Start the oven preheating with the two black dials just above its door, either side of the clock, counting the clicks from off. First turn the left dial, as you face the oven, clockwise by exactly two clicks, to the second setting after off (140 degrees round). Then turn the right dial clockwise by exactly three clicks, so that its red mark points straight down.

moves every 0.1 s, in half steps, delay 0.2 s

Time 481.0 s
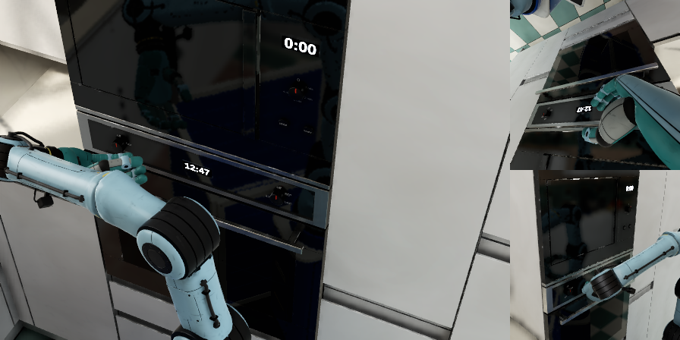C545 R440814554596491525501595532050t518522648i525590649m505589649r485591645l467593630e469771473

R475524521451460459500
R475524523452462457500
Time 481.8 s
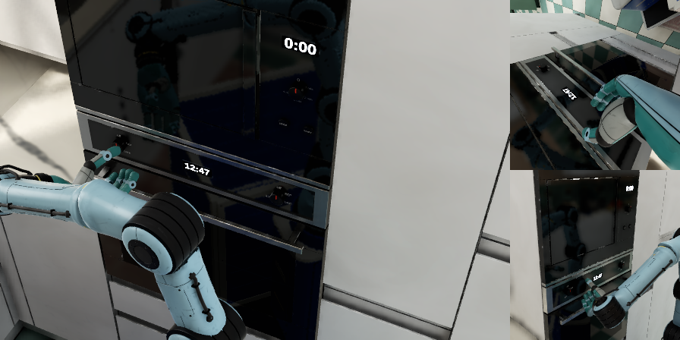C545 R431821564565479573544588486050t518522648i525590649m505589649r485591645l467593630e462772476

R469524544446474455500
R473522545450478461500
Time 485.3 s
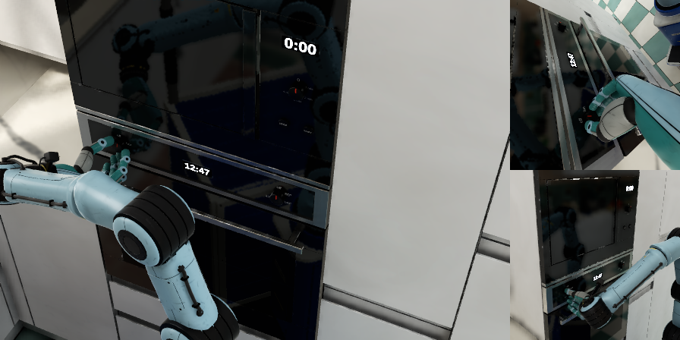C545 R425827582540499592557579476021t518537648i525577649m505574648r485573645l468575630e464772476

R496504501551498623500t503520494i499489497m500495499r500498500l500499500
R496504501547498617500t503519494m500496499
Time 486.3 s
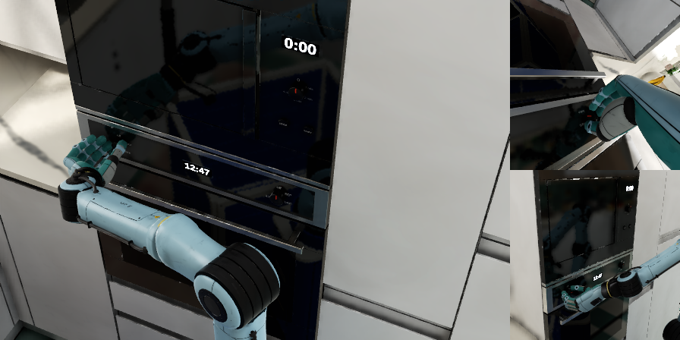C545 R425827582541500591432567531020t519537648i525576649m505573648r485571645l468574630e494775451

R495504502522498551500t500514496i500492498
R495504502521498548500t500513496m500499500
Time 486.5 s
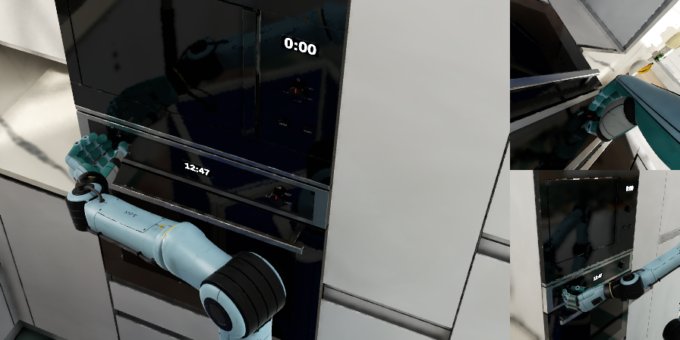C545 R425827582540500592420549535021t519536648i525576649m505573648r485571645l468574630e497778447

R495504502520498544500i500494498
R495504502516498538500
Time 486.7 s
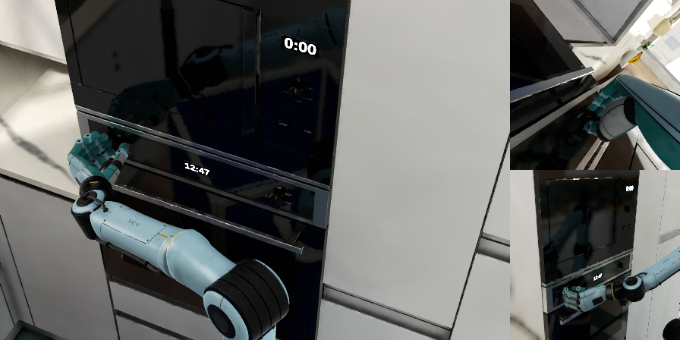C545 R425828582540500591414535538021t518536648i525576649m505573648r485571645l468574630e498780446

hold
hold
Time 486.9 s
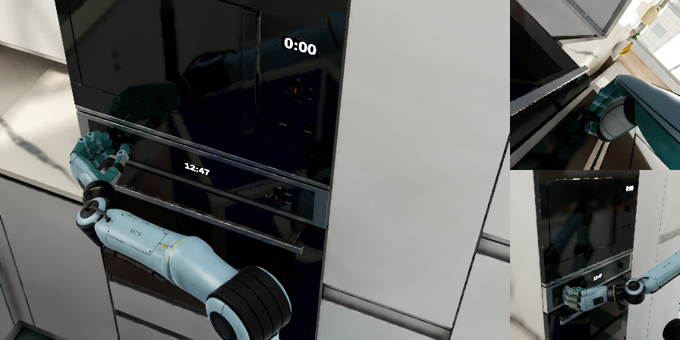C545 R425828582540500592410521539021t518535648i525575649m505573649r485571645l468574630e498783445

R495502502503500503500t502515496i499494498
hold
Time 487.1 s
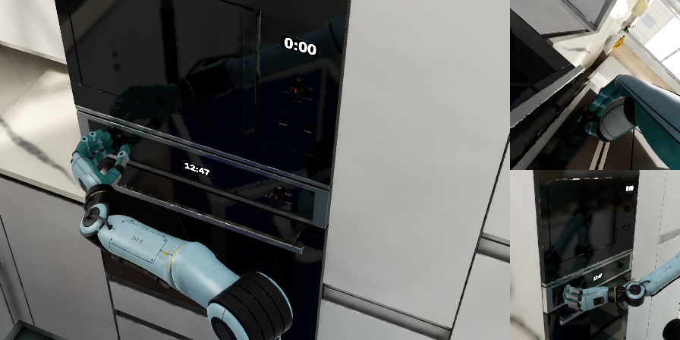C545 R425828582540501592409515539021t517535648i525575649m505573649r485571645l468574630e498784444

Rt503516496
hold
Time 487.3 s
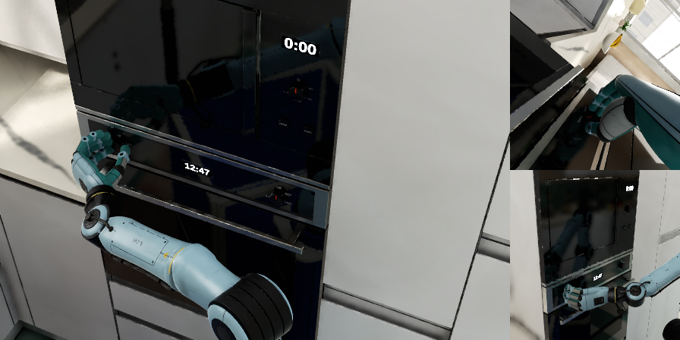C545 R425828582540500592409513539021t517535648i525575649m505573649r485571645l468574630e498784444

R494502500t501508498i500497499
Rt499500500i500499500m500500501
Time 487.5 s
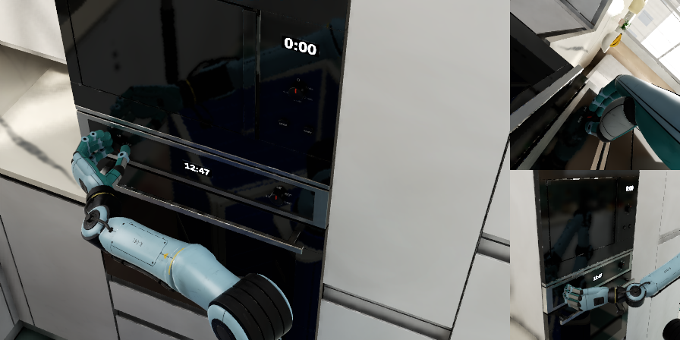C545 R425828582540500592409513539021t517535648i525575649m505573649r485571645l468574630e498785444

R492502493t500499500i500501500m500501500r500501500l500501500
R489500483
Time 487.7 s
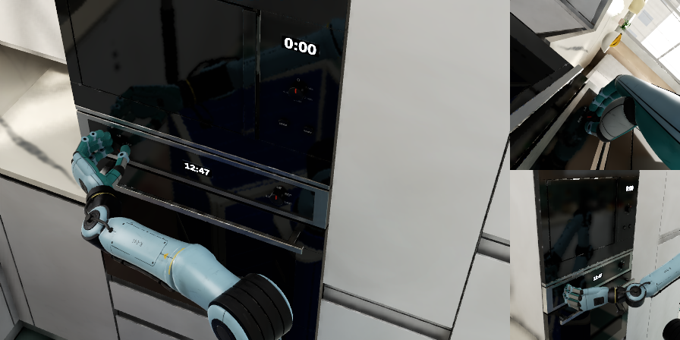C545 R425828582540500592409513539021t518535648i525575649m505573649r485571645l468574630e498785444

R493498468496498499500t500501500i500502500m500502500r500502500l500502500
R499494449493492495500t500499500i500502500m500503500r500502500l500502500
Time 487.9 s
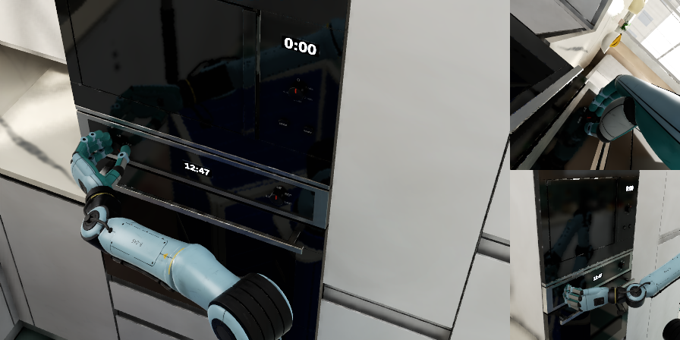C545 R424828581539500592409513539024t517533648i525575649m505574649r485571645l468574630e499785444

R525494432489486494500t500496500i500506500m500507500r500509500l500509500
R558496423485478488500t500492500i500509500m500510500r500513500l500511500
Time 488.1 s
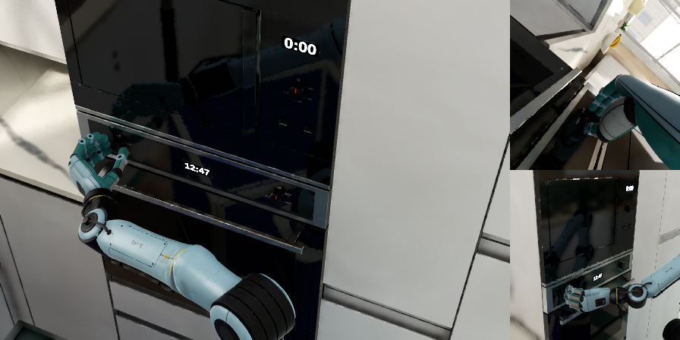C545 R423827578539501592409513538025t517534648i525577649m505575649r485572645l468575630e502785443

R585502429486476486500l500511500
R600504443490478486500t501496500i500503500r500506500
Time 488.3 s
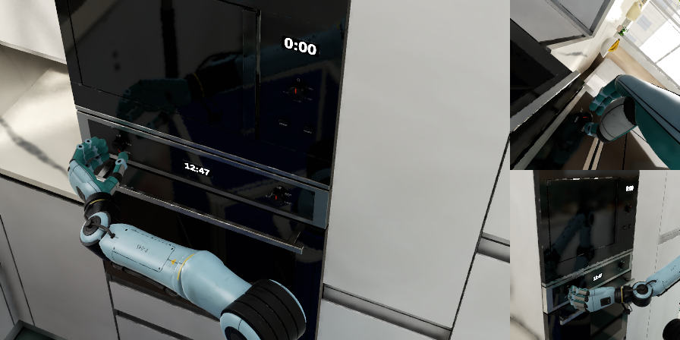C545 R425827572535503594407516534031t517531648i525580649m505580649r485578645l467581630e509787436

R602508458495484485500
R599510468499490485500
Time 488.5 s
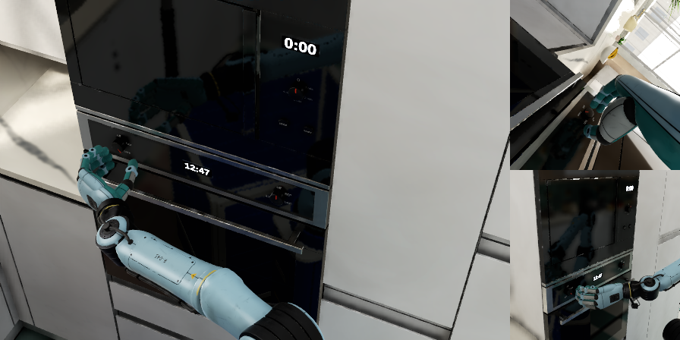C545 R433827566528505596406521526041t517526648i525586649m505585649r485585645l467587630e514791422

R598508472502496484500
R592510474504500482500
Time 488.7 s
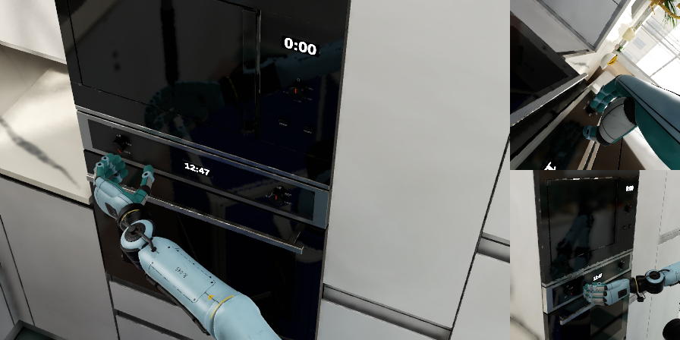C545 R439827563524505597406525522042t518526648i525586649m505586649r485586645l467589630e513794416

R589508473506502479500
R585508471506504477500
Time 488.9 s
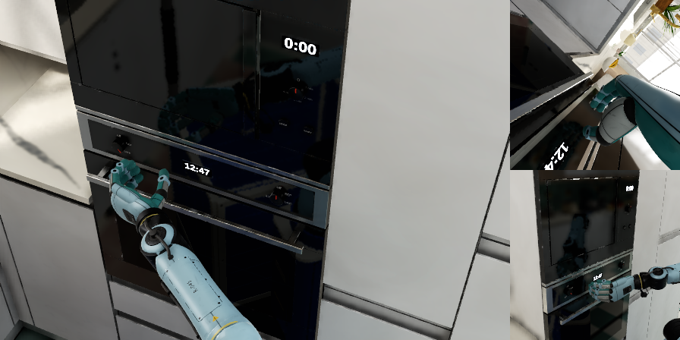C545 R449827560522502598407530520042t518526648i525585649m505586649r485587645l467589630e504803398

R583506466505506474500e341572410
R579506463504508472500e329560427
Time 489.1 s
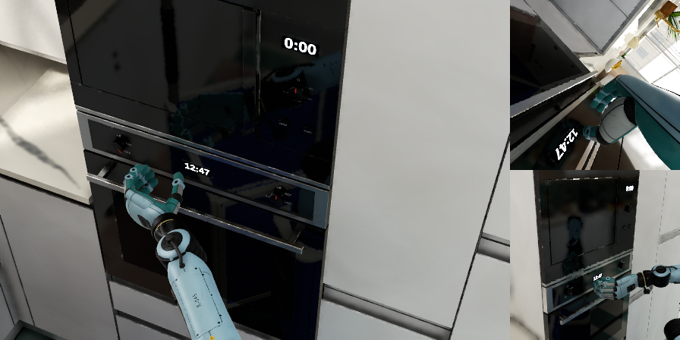C545 R455828558522500598408533521042t518526648i525585649m505586649r485587645l467589630e499806394

R576506460502510467500e318546445
R574506459498512463500
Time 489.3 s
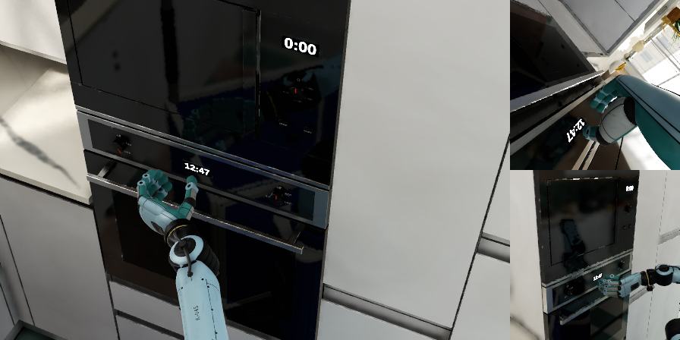C545 R463828555523496597411539522042t518526648i525585649m505586649r485587645l467589630e488811387

R573506456498514459500
R578504456493518455500
